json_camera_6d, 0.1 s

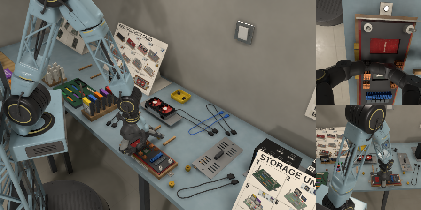R -92 191 1306, 5 76 64, 73 -47 50, 7, tips 0 -18 158, 30 123 158, 0 12 160, -30 123 159. Base. Camera 983, 0 -79 -61
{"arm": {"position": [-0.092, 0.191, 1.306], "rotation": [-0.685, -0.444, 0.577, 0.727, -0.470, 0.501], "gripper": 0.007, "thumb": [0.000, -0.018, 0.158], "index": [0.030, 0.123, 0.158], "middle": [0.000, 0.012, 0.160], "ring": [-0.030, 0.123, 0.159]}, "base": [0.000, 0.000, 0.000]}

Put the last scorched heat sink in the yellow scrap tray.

{"arm": {"position": [-0.092, 0.186, 1.302], "rotation": [-0.685, -0.444, 0.577, 0.727, -0.469, 0.502], "gripper": 0.000, "thumb": [0.000, -0.015, 0.156], "index": [0.030, 0.115, 0.164], "middle": [0.000, 0.007, 0.157], "ring": [-0.030, 0.115, 0.165]}, "base": [0.000, 0.000, 0.000]}
